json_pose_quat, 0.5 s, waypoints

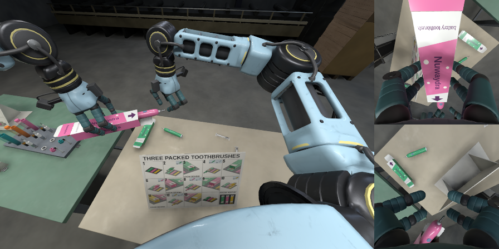R 483 -82 1241, -4 6 -100, -90 -44 1, 33, tips 19 -25 110, 19 25 109, -19 25 109, -19 -25 109. L 451 120 1268, -6 -17 -98, 100 -3 -5, 46, tips 19 31 131, 19 -31 131, -19 -30 130, -19 32 131. Base. Head -20 50. Camera 127 -26 1567, 60 -22 -77, -34 -94 0
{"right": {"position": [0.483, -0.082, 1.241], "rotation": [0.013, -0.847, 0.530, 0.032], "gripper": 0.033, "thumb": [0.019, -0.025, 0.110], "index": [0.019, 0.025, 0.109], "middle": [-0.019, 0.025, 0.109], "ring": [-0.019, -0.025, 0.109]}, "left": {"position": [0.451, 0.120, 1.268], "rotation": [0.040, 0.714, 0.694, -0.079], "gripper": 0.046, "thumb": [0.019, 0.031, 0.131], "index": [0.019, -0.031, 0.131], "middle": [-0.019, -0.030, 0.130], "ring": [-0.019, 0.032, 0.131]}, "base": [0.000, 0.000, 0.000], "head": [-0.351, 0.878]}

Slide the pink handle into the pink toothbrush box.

{"right": {"position": [0.489, -0.021, 1.241], "rotation": [0.019, -0.859, 0.511, 0.034], "index": [0.019, 0.026, 0.109], "middle": [-0.019, 0.026, 0.109], "ring": [-0.019, -0.026, 0.109]}, "left": {"position": [0.451, 0.120, 1.269], "rotation": [0.042, 0.715, 0.694, -0.077], "gripper": 0.031, "thumb": [0.019, 0.022, 0.129], "index": [0.019, -0.017, 0.127], "middle": [-0.019, -0.016, 0.127], "ring": [-0.019, 0.018, 0.128]}, "head": [-0.349, 0.877]}
